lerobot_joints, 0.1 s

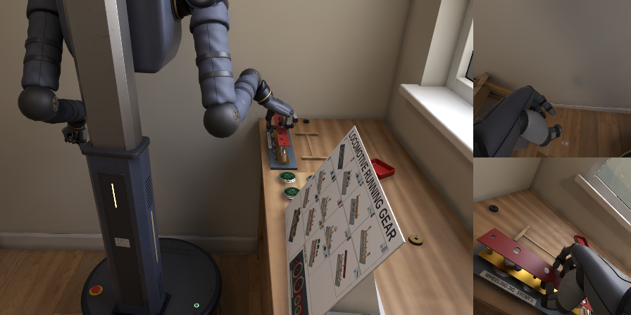R joints -37 12 16 130 -19 -85 77, 240 -440 833, 3 -5 -100, 16 -99 5, 17, tips 17 24 107, 17 69 108, 6 44 68, -10 41 61, -22 41 55. L joints -46 -8 11 114 -27 -39 50, 204 317 706, 0 0 -100, -70 -72 0, 10, tips 15 -29 124, 15 -64 126, 6 -44 74, -10 -40 66, -22 -39 59. Torso joints 780. Base. Camera -1017 -492 1418, 86 14 -49, 17 -99 1
{"right_j1.pos": -36.7, "right_j2.pos": 12.2, "right_j3.pos": 16.1, "right_j4.pos": 129.7, "right_j5.pos": -19.5, "right_j6.pos": -84.6, "right_j7.pos": 77.0, "right_grip.pos": 18, "right_thumb_x.pos": 16.6, "right_thumb_y.pos": 23.9, "right_thumb_z.pos": 106.7, "right_index_x.pos": 16.9, "right_index_y.pos": 68.5, "right_index_z.pos": 108.5, "right_middle_x.pos": 6.1, "right_middle_y.pos": 44.1, "right_middle_z.pos": 68.4, "right_ring_x.pos": -10.0, "right_ring_y.pos": 41.4, "right_ring_z.pos": 60.7, "right_little_x.pos": -21.8, "right_little_y.pos": 40.5, "right_little_z.pos": 55.1, "left_j1.pos": -45.6, "left_j2.pos": -8.0, "left_j3.pos": 11.1, "left_j4.pos": 113.9, "left_j5.pos": -26.9, "left_j6.pos": -39.1, "left_j7.pos": 49.8, "left_grip.pos": 10, "left_thumb_x.pos": 14.8, "left_thumb_y.pos": -29.0, "left_thumb_z.pos": 124.1, "left_index_x.pos": 15.0, "left_index_y.pos": -64.2, "left_index_z.pos": 125.6, "left_middle_x.pos": 6.0, "left_middle_y.pos": -43.7, "left_middle_z.pos": 74.5, "left_ring_x.pos": -10.0, "left_ring_y.pos": -40.3, "left_ring_z.pos": 66.0, "left_little_x.pos": -21.6, "left_little_y.pos": -38.8, "left_little_z.pos": 59.5, "t1.pos": 780.0, "forward.pos": 0.0, "left.pos": 0.0, "turn_left.pos": 0.0}

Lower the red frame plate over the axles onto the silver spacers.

{"right_j1.pos": -36.6, "right_j2.pos": 12.2, "right_j3.pos": 16.1, "right_j4.pos": 129.3, "right_j5.pos": -19.4, "right_j6.pos": -84.2, "right_j7.pos": 77.0, "right_grip.pos": 2, "right_thumb_x.pos": 16.6, "right_thumb_y.pos": 25.9, "right_thumb_z.pos": 105.2, "right_index_x.pos": 18.1, "right_index_y.pos": 63.2, "right_index_z.pos": 106.3, "right_middle_x.pos": 6.1, "right_middle_y.pos": 44.1, "right_middle_z.pos": 68.5, "right_ring_x.pos": -10.1, "right_ring_y.pos": 41.4, "right_ring_z.pos": 60.7, "right_little_x.pos": -21.4, "right_little_y.pos": 40.5, "right_little_z.pos": 55.2, "left_j1.pos": -45.6, "left_j2.pos": -7.9, "left_j3.pos": 11.1, "left_j4.pos": 113.9, "left_j5.pos": -26.9, "left_j6.pos": -39.1, "left_j7.pos": 49.8, "left_grip.pos": 10, "left_thumb_x.pos": 14.8, "left_thumb_y.pos": -28.5, "left_thumb_z.pos": 124.2, "left_index_x.pos": 15.2, "left_index_y.pos": -63.9, "left_index_z.pos": 124.7, "left_middle_x.pos": 5.9, "left_middle_y.pos": -43.7, "left_middle_z.pos": 73.7, "left_ring_x.pos": -10.0, "left_ring_y.pos": -40.3, "left_ring_z.pos": 66.1, "left_little_x.pos": -21.3, "left_little_y.pos": -39.1, "left_little_z.pos": 59.0, "t1.pos": 780.0, "forward.pos": 0.0, "left.pos": 0.0, "turn_left.pos": 0.0}
